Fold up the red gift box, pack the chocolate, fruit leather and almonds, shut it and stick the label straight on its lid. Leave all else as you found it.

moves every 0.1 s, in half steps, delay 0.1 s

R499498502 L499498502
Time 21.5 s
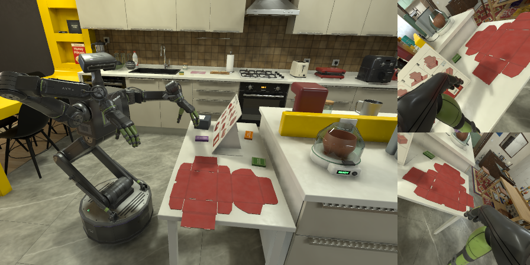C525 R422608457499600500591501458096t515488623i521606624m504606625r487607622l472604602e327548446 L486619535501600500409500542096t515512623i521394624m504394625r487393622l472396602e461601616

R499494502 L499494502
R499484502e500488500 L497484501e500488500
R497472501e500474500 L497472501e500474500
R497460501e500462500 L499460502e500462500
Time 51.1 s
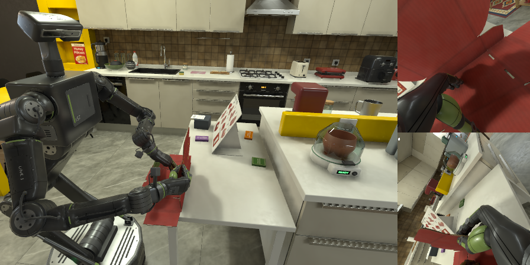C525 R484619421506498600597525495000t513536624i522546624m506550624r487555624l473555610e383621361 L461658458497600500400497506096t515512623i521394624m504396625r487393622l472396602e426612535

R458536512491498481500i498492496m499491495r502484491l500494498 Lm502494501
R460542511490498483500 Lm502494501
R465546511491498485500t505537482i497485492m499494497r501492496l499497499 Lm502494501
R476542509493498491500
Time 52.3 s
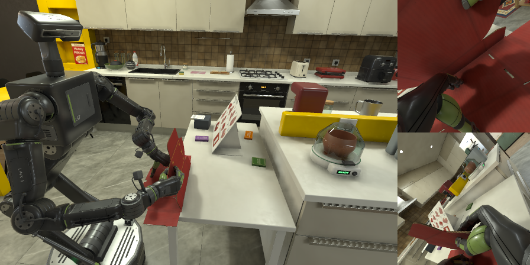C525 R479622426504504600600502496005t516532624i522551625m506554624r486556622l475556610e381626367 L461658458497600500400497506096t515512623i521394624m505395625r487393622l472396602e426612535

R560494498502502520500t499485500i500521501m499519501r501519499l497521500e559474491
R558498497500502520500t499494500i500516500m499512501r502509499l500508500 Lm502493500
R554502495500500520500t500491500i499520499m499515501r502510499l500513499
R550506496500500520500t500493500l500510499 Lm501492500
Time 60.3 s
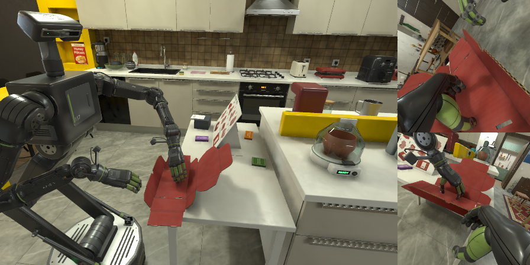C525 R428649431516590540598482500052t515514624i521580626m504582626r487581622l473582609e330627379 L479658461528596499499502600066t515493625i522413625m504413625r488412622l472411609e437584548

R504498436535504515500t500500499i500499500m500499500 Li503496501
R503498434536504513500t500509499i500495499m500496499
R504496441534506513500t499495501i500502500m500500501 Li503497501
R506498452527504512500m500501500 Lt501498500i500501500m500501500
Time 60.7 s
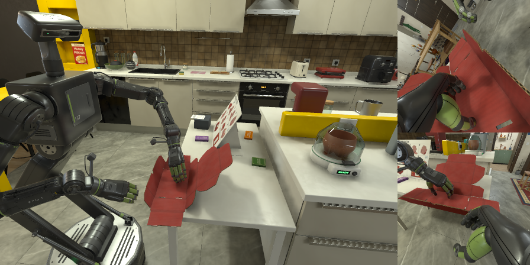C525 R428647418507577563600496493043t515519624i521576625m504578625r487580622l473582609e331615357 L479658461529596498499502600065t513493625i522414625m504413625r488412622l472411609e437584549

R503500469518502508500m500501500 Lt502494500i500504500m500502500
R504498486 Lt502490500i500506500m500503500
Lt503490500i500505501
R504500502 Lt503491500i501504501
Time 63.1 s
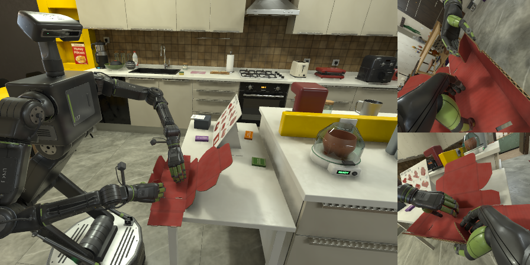C525 R453650433504553585600500495036t514521625i521573626m504570625r487570622l473573609e359625361 L478658461529596497501503600064t512493624i520415625m504414625r488412622l472411609e437584548

Rt502514497i500491498m500498499
Rt502517496i500490498m500497499
hold
R506502501t500511497i500492498m500496499r500498500l500497500
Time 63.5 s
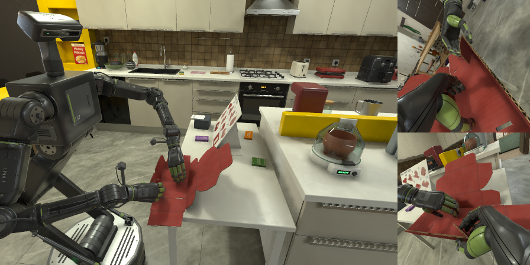C525 R453650433504553585600500495020t516531623i521565624m504568625r487565622l473568609e359625361 L478658461529596497500503600064t512493624i520415625m504414625r488412622l472411609e437584548

Rt499509498i500493498m500496499r500497500l500496500
Rt499509498i500493498m500496499
Rt499511496i500494498m500497499
Rt499513495i500493498m500497499
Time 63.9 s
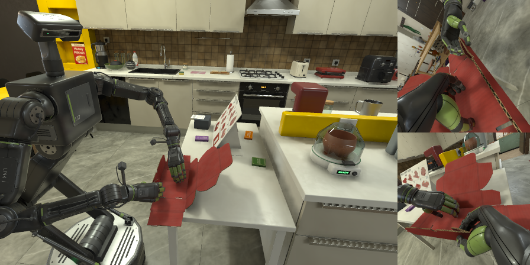C525 R454650433504553585600500495009t517537622i521559623m504563623r487563622l473564609e359625361 L478658461529596497500503600064t512493624i520415625m504414625r488412622l472411609e437584548

Rt500514494i499493498m500497499
R505500498t500516493i499491497m500497499
Rt500516493i499490496
Rt500519492i500486495m500495499r500496500l500496500
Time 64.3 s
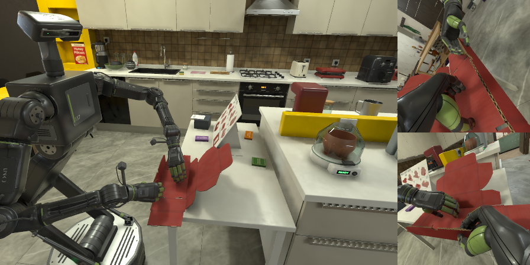C525 R454650433504553585600500495004t516540620i520558623m504560622r487562622l473564609e359625361 L478658461529596497500503600064t512493624i520415625m504414625r488412622l472411609e437584548

Rt501519492i500485495m500494499r500495500
Rt501520491i500484494l500496500
R505502498t500510496i499492497m500498499r500500499l499500500
R506502496t500501499i499501499m500501499r500503500l500503500
R507502494t500499500i499503500m500503500r500505500l500505500
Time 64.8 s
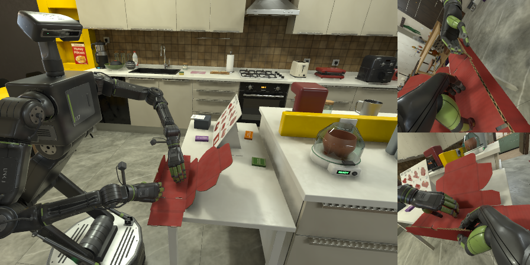C525 R454650433504553585600500495003t516539621i521557624m504558623r487559621l472560609e359625361 L478658461529596497500503600064t512493624i520415625m504414625r488412622l472411609e437584548

R505502493t499497499i500505500m500505500r500507500l500506500
R506500492t499488501i500512501m500512501r500513500l499513500
R505500489t498480502i500518501m500514502l499515500
R506500487t499479502i500519501m500512502r500510500l500511500
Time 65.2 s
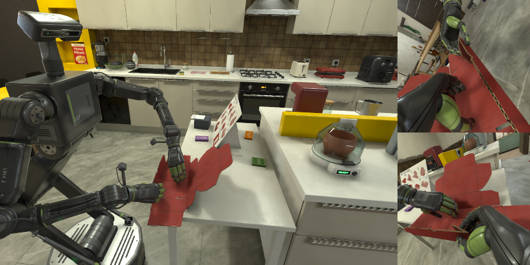C525 R454650432504553585600500495017t516532622i520564624m504564623r487568622l472569609e360625360 L478658461529596497500503600064t512493624i520415625m504414625r488412622l472411609e437584548

R505500485t499485501i501509501
R504500482t500497501i501501501m500503501
R504502482t500503500i500497500
R499500462496500500500
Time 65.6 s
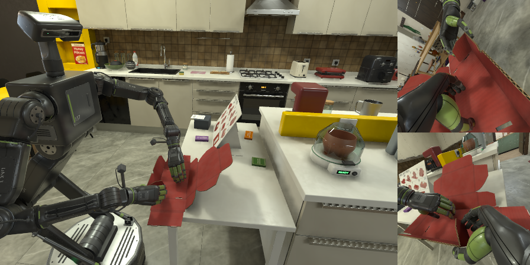C525 R455650428504553585600500495051t515512624i521580625m504576625r487577622l472580610e360623358 L478658461529596497500503600064t512493624i520415625m504414625r488412622l472411609e437584548

R493496427488500501500t500504500r500495500l500495500
R491492405490500502500r500496500l500496500
R497490403499500502500t500501500i500501500m500501500r500499500l500499500
R525492423t500498500m500502500r500505500l500505500
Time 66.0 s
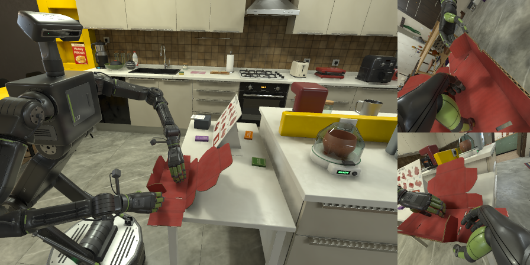C525 R453649415504557582600500495046t515517624i521578625m504577625r487574622l472576610e357616350 L478658461529596497501503600064t512493624i520415625m504414625r488412622l472411609e437584548

R570494459498500499500t500497500m500502500r500506500l500506500
R601498483496500500500
R609500491493500501500
R609500491493500501500
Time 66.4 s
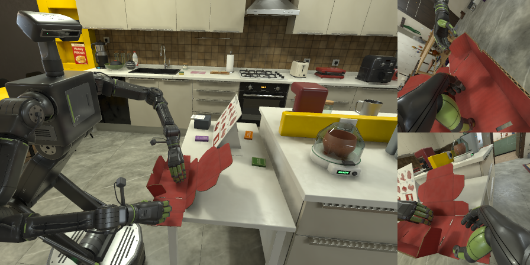C525 R465648403504558581600500495049t515515624i521579625m504579625r487579622l472582610e366615349 L478658461529596497500503600064t512494624i520415625m504414625r488412622l472411609e437584548

R608500488493500501500
R608500488493500501500
R607500490493502501500
R602502492494502499500
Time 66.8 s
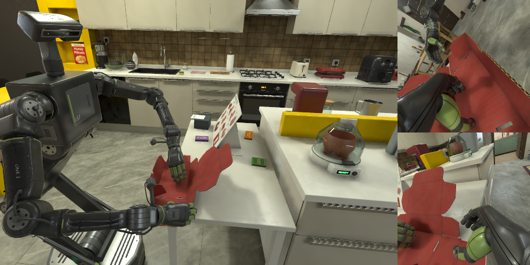C525 R491648401503562578600501496050t515514624i521579625m504579625r487580622l472582610e394615359 L478658461529596497501503600064t512494624i520415625m504414625r488412622l472411609e437584548

R589504495494502499500
R576506501491502500500
R567508505491500500500
R549508528
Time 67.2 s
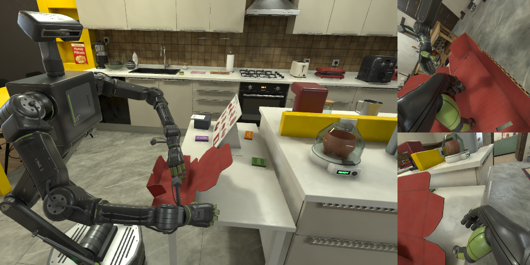C525 R508648400503565576600500496050t515514624i521579625m504579625r487580622l472582610e408611367 L478658461528596497501503600064t512494624i520415625m504414625r488412622l472411609e437584548

R522512564503502499500
R490514568513502499500
R460510537529500499500
R440506507536502498500
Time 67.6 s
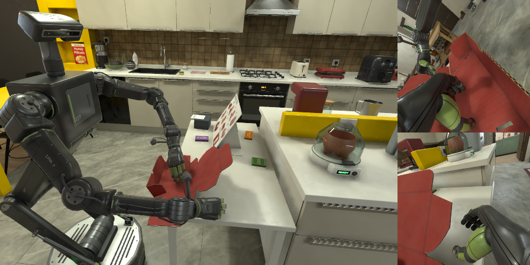C525 R512650412503561579600500496050t515514624i521579625m504579625r487580622l472582610e410614374 L478658461528596497501503600064t512493624i520415625m504414625r488412622l472411609e437584548

R431506498533502499500
R429504504525500498500
R430504515516500498500e426532479
R439502524e436522481
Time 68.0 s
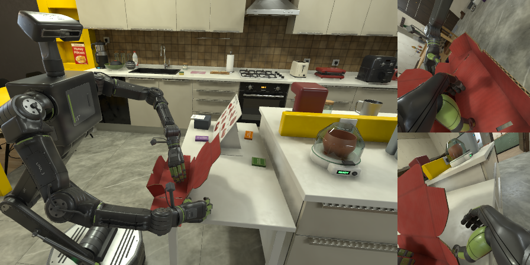C525 R497650413505543590600500495048t515516624i521579625m504579625r487580622l472582610e394623371 L478658461528596497501503600064t512494624i520415625m504414625r488412622l472411609e437584548

R452502536t500497500e450518489
R473500547502498501500t500505500i500495500m500495500r500495500l500496500
R494500559
R508500562i500496500m500495500r500495500l500496500
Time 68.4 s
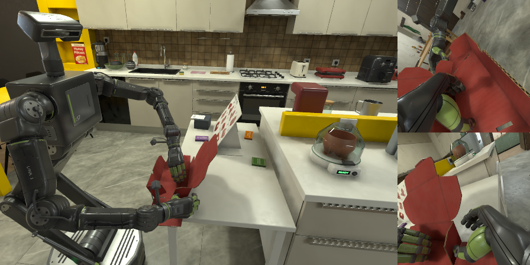C525 R488650421504541591600500495043t515518624i521576625m504576625r487577622l472580610e388626370 L478658461529596497501503600064t512494624i520415625m504414625r488412622l472411609e437584548

R509500559t500504500i501500500m500495500r500495500l500496500
R505500544t501503500i500501500m500495500r500495500
R502500520t501498500m500495500r500495500l500496500
R501500507m500495500r500495500l500496500
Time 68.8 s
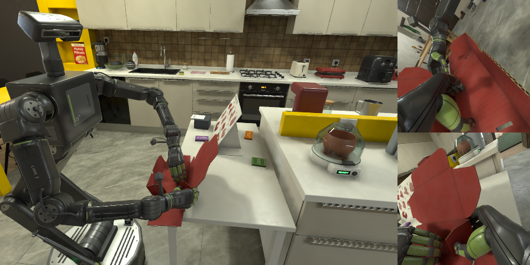C525 R489650431504540591600500495036t514522624i521576625m504570625r487571622l473575610e389627374 L478658461528596497501503600064t512494624i520416625m504414625r488412622l472411609e437584548

R500500504m500495500r500495500l500496500
Rm500499500r500498500l500496500
Rt501514498i500494500m500498499
Rt503527493i500487498m500494497r500501500
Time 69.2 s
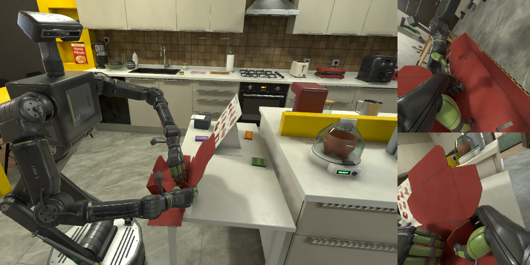C525 R489650431504540591600500495037t515520624i521576625m504567626r487566622l473570610e389627374 L478658461528596497501503600064t512494624i520416625m504414625r488412622l472411609e437584548

R499500502t504534488i500483496m501490496
Rt502521492i500486496m501489496
R498502499t500512496i500486496m501486495r500495500l500494500
R498502499t499505499i500489497m500487496r500494500
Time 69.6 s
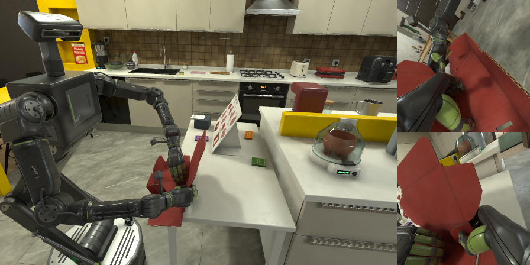C525 R488650432504540591600500496002t517546617i521564623m504562623r487567622l473569610e389627374 L478658461528596497501503600064t512493624i520415625m504414625r488412622l472411609e437584548

Rt499507498i500489497m500487496r500494500l500494500
Rt500510496i499489497m500487495
Rt500513495i499488496m501485494r500497500l500497500
Ri499487496m501485494r500497500l500497500
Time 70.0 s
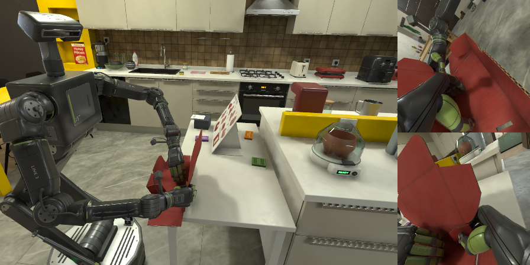C525 R488650431504540591600500495001t516544619i520561623m504559625r487560622l473561610e388627374 L478658461528596497501503600064t512494624i520415625m504414625r488412622l472411609e437584548

Rt500514494i500486495m501483493l500497500
Rt500515494r501494498
Rt500508497i500493497m500491496r500497499
R497504501t500501500i499501500m500501500r500501500l500501500
R496504498t500499500i499503500m500503500r500503500l500504500
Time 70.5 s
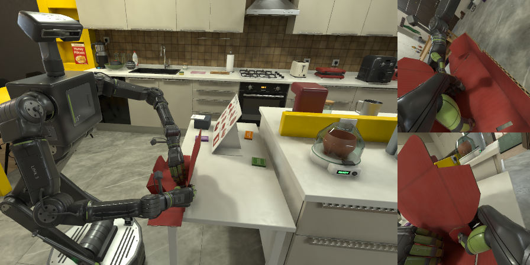C525 R488650431504540591600499495002t516543620i521561624m504559626r487559622l473559610e388627374 L478658461528596497501503600064t512494624i520415625m504414625r488412622l472411609e437584548

Rt500496500i500504500m500504499r500505500l500506500
R500504496t499486502i500511501m500509499r500511499l500514500
R501504494t499475503i500518501m500516499r500516499l500513500
R500502489t499473503i501518500m500517499l500511500
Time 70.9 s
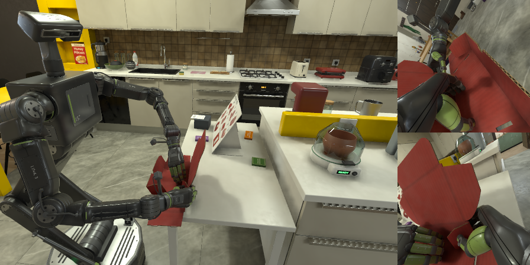C525 R488650431504541591600500496021t516534622i520571625m504568625r487568622l473570610e388627373 L478658461528596497501503600064t512494624i520415625m504414625r488412622l472411609e437584548

R502500486t499485502i501514500m500508500l500508499
R503498484t500497501m500500501
R504500482i500499500l500502500
R505500474t500502500i500495500
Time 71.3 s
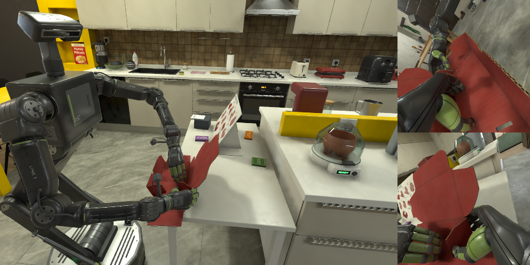C525 R488650428504541591600500496054t515515624i521588625m504579625r487578621l473580609e388627372 L478658461529596497501503600064t512494624i520415625m504414625r488412622l472411609e437584548

R506498461496500500500i500494500
R508496442491500500500t500499500i500494500m500502500r500502500l500502500
R511492420484500502500t500498500i500494500
R510490413481500503500i500497500
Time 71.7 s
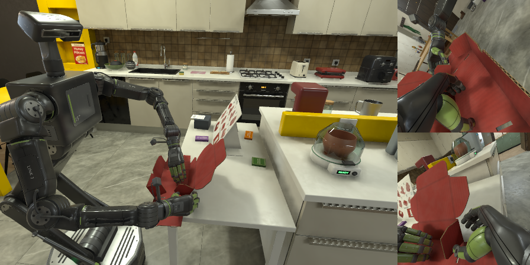C525 R489650417504545589600500496049t515516624i521580625m504579626r487579621l473581609e388625369 L478658461529596497501503600064t512494624i520415625m504414625r488412622l472411609e437584548

R509488425480500502500
R506492452485500500500
R504496480i500501500
R502500496497500501500
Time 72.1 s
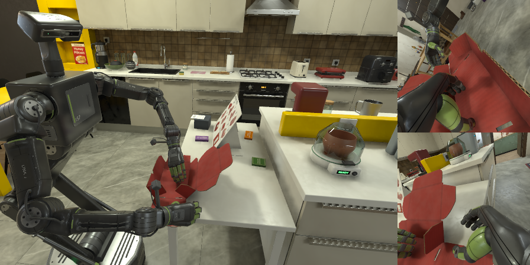C525 R490648403504556583600500495050t515514624i521579625m504580626r487580621l473582609e389619361 L478658461529596497501503600064t512494624i520415625m504414625r488412622l472411609e437584549

hold
hold
Rt500498500i500503500
Rt500487501i500516498m500509499r500504500l500501500
